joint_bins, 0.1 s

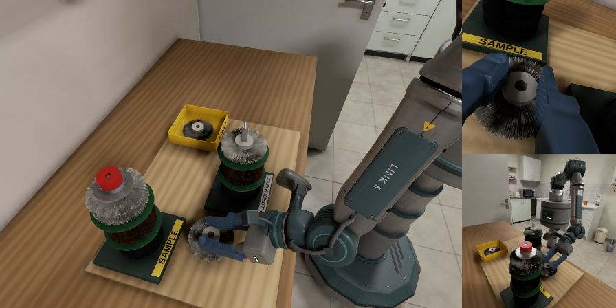R joints -44 76 80 -108 52 -26, 667 359 922, 86 -21 -47, -23 -97 2, 33. Torso joints 387. Camera 604 626 1443, 7 -67 -74, -99 -11 1

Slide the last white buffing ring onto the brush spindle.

128 120 135 128 128 127 75 128
